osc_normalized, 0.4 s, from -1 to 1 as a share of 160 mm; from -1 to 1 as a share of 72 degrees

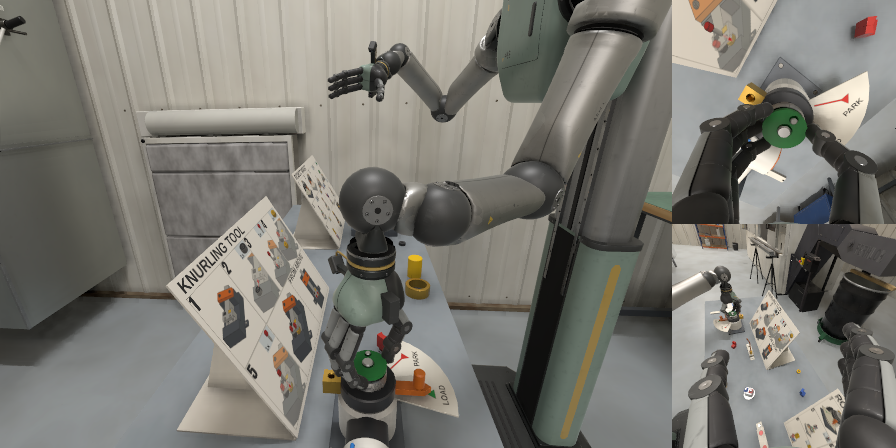R 506 -120 505, 42 83 -37, 91 -37 21, 126, tips 0 -75 145, 23 74 147, 0 74 147, -23 74 147. L 461 495 137, 1 0 -100, -85 -53 -1, 47, tips 0 34 144, 23 -21 146, 0 -31 146, -23 -22 146. Base. Camera 459 850 475, 11 -93 -35, -99 -11 -3

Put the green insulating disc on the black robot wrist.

[0.000, 0.000, 0.000, 0.000, 0.000, 0.000, -1.00, 0.000, 0.000, 0.000, 0.000, 0.000, 0.000, 0.000, 0.000, 0.000, 0.000, 0.000, 0.000, 0.000, -0.001, -0.022, 0.000, 0.000, 0.000, 0.49, 0.000, 0.009, 0.002, 0.000, 0.000, 0.000, 0.000, 0.000, 0.000, 0.000, 0.000, 0.000, 0.000, 0.000, 0.000]
